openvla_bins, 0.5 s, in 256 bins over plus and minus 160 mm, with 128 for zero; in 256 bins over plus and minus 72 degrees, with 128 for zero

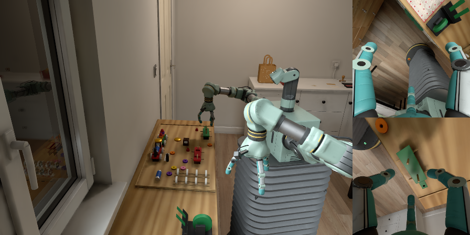R 220 28 1974, 0 92 39, -45 -35 82, 75, tips 0 -46 147, 39 22 147, -40 23 146. L 262 202 975, 0 92 39, -93 -14 35, 142, tips 0 82 147, 71 -41 147, -71 -41 147. Base. Camera 1697, 0 -92 -39

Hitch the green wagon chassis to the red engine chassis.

130 160 140 128 128 128 136 128 128 128 128 128 128 128 128 128 128 128 128 128 128 128 255 128 128 128 128 128 128 128 128 128 128 128 128
